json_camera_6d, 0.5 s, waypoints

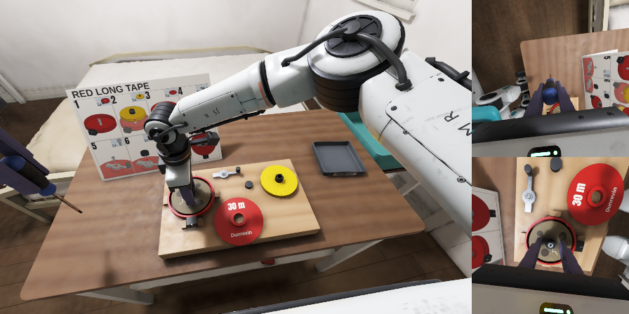R -132 104 558, 0 64 76, 16 75 -64, 46. L -378 42 359, 0 64 76, -19 -75 63, 29. Base. Head -8 50. Camera 1348, 0 -64 -77
{"right": {"position": [-0.132, 0.104, 0.558], "rotation": [0.987, -0.122, 0.108, 0.163, 0.755, -0.636], "gripper": 0.046}, "left": {"position": [-0.378, 0.042, 0.359], "rotation": [-0.981, 0.148, -0.122, -0.191, -0.750, 0.633], "gripper": 0.029}, "base": [0.000, 0.000, 0.000], "head": [-0.140, 0.872]}

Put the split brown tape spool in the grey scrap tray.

{"right": {"position": [-0.132, 0.101, 0.555], "rotation": [0.987, -0.122, 0.108, 0.163, 0.755, -0.636], "gripper": 0.000}, "left": {"position": [-0.378, 0.042, 0.359], "rotation": [-0.982, 0.148, -0.122, -0.191, -0.750, 0.633], "gripper": 0.021}, "base": [0.000, 0.000, 0.000], "head": [-0.140, 0.872]}
